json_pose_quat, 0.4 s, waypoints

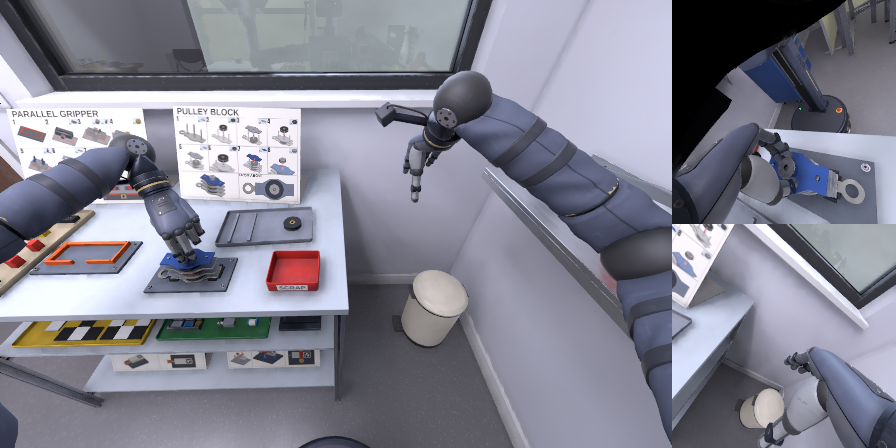R 619 -112 203, 0 0 -100, 100 0 0, 96, tips 15 -12 123, 21 106 124, 4 106 125, -13 107 122, -28 104 102. L 457 388 86, 0 0 -100, 65 76 -1, 25, tips 15 -26 125, 24 -66 126, 7 -66 126, -10 -40 66, -22 -39 60. Base. Camera 133 9 491, 74 8 -66, 11 -99 0
{"right": {"position": [0.619, -0.112, 0.203], "rotation": [0.000, -0.707, -0.707, 0.000], "gripper": 0.096, "thumb": [0.015, -0.012, 0.123], "index": [0.021, 0.106, 0.124], "middle": [0.004, 0.106, 0.125], "ring": [-0.013, 0.107, 0.122], "little": [-0.028, 0.104, 0.102]}, "left": {"position": [0.457, 0.388, 0.086], "rotation": [0.000, -0.347, -0.938, 0.003], "gripper": 0.025, "thumb": [0.015, -0.026, 0.125], "index": [0.024, -0.066, 0.126], "middle": [0.007, -0.066, 0.126], "ring": [-0.010, -0.040, 0.066], "little": [-0.022, -0.039, 0.060]}, "base": [0.000, 0.000, 0.000]}

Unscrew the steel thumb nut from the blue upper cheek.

{"left": {"position": [0.456, 0.388, 0.086], "rotation": [-0.001, -0.057, -0.998, 0.000], "gripper": 0.009, "thumb": [0.017, -0.040, 0.121], "index": [0.023, -0.060, 0.124], "middle": [0.006, -0.058, 0.123], "ring": [-0.010, -0.040, 0.063], "little": [-0.021, -0.039, 0.058]}}
